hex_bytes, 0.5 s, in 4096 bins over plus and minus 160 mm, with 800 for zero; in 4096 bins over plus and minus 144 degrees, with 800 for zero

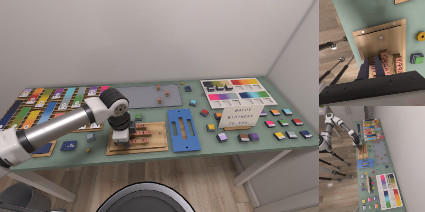R -128 528 290, 0 100 1, -8 -1 100, 16. Base. Head -13 48. Camera 571, 0 74 67, 100 0 0

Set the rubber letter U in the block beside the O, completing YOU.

803804829800800800B77800800800800800
